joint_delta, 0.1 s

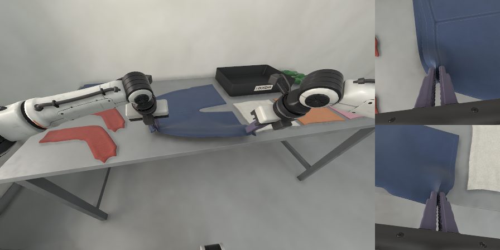R joints 101 72 -96 124 75 -73 50, 481 -295 89, 45 4 -89, 8 -100 0, 5. L joints 86 27 -84 98 61 -88 75, 565 92 67, 45 3 -89, 7 -100 0, 9. Torso joints 268. Base. Head -6 43. Camera 153 -8 442, 73 -7 -68, -10 -100 0

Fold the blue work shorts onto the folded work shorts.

R516505516507549453495502 L504501516513540470503496
